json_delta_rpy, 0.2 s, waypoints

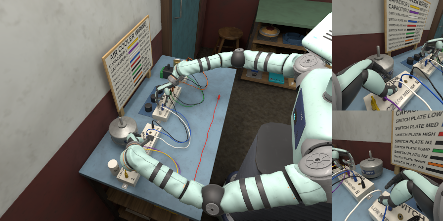R 677 -70 859, -19 67 -71, 96 27 0, 13, tips 12 21 105, 12 57 105, 5 37 62. L 677 158 860, -19 -67 -71, -96 27 0, 13, tips 13 -21 104, 13 -57 105, 5 -36 62. Base. Camera 387 583 1581, 26 -63 -74, -93 -36 -2

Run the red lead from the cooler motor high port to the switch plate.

{"right": {"position": {"x": -17.0, "y": -20.3, "z": 24.2}, "rotation": {"roll": -5.8, "pitch": 0.3, "yaw": -0.5}, "grip": 0.15, "thumb": {"thumb_x": -0.1, "thumb_y": 0.5, "thumb_z": 0.0}, "index": {"index_x": -0.1, "index_y": 0.0, "index_z": -0.1}, "middle": {"middle_x": 0.0, "middle_y": -0.2, "middle_z": 0.6}}, "left": {"position": {"x": -17.3, "y": 14.1, "z": 23.2}, "rotation": {"roll": 5.6, "pitch": 0.3, "yaw": 0.6}, "thumb": {"thumb_x": 0.0, "thumb_y": -0.4, "thumb_z": 0.0}, "index": {"index_x": 0.0, "index_y": 0.4, "index_z": 0.0}, "middle": {"middle_x": -0.1, "middle_y": -0.1, "middle_z": 0.2}}, "base": {"forward": 0.0, "left": 0.1, "turn_left": 0.0}}
